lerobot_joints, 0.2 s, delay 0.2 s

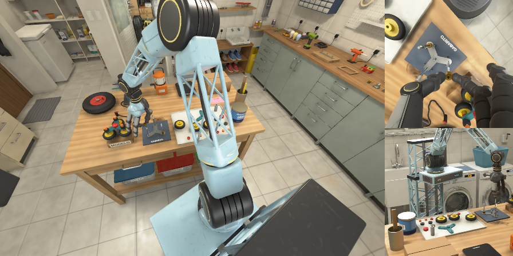R joints 17 33 28 107 -21 45 -88, 690 56 1030, 0 0 -100, -34 94 0, 13, tips 0 -20 176, 30 95 177, 0 16 178, -30 96 176. Torso joints 563. Camera 4 160 1711, 54 -37 -76, -56 -83 0
{"j1.pos": 16.7, "j2.pos": 32.7, "j3.pos": 28.0, "j4.pos": 107.1, "j5.pos": -20.7, "j6.pos": 45.2, "j7.pos": -87.8, "grip.pos": 8, "thumb_x.pos": 0.0, "thumb_y.pos": -19.6, "thumb_z.pos": 175.7, "index_x.pos": 30.3, "index_y.pos": 94.9, "index_z.pos": 176.6, "middle_x.pos": 0.0, "middle_y.pos": 16.2, "middle_z.pos": 177.6, "ring_x.pos": -30.3, "ring_y.pos": 95.9, "ring_z.pos": 175.5, "t1.pos": 562.9}

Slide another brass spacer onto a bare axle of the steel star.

{"j1.pos": 16.1, "j2.pos": 34.2, "j3.pos": 27.2, "j4.pos": 107.3, "j5.pos": -21.6, "j6.pos": 43.6, "j7.pos": -87.2, "grip.pos": 0, "thumb_x.pos": 0.0, "thumb_y.pos": -12.3, "thumb_z.pos": 173.1, "index_x.pos": 30.3, "index_y.pos": 94.8, "index_z.pos": 176.7, "middle_x.pos": 0.0, "middle_y.pos": 4.4, "middle_z.pos": 173.3, "ring_x.pos": -30.3, "ring_y.pos": 95.5, "ring_z.pos": 175.7, "t1.pos": 562.9}
